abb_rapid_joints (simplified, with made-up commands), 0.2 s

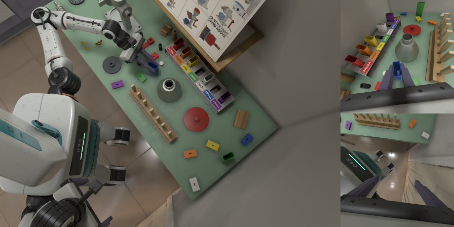R joints -10 141 64 108 154 -102 21, 250 -170 328, 0 0 -100, 64 -77 0, 128. L joints 97 121 -93 133 98 -53 -12, 368 406 76, 63 -26 -73, -38 -93 -1, 26. Torso joints 293. Camera 474 -51 1063, -1 23 -97, 100 6 0
T_ROB_R: MoveAbsJ [-10.2,141.4,63.7,107.8,153.9,-102.2,21.5], v10, fine, tool0;
T_ROB_R: g_MoveTo 128.0;
T_ROB_L: MoveAbsJ [97.4,121.1,-92.8,133.4,97.8,-52.7,-12.5], v10, fine, tool0;
T_ROB_L: g_MoveTo 25.6;
Set_torso [292.9];

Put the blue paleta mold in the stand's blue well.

T_ROB_R: MoveAbsJ [-10.3,141.3,63.7,107.9,153.8,-102.2,21.5], v10, fine, tool0;
T_ROB_L: MoveAbsJ [100.0,119.9,-89.5,132.9,99.6,-57.5,-10.7], v150, fine, tool0;
T_ROB_L: g_MoveTo 20.9;
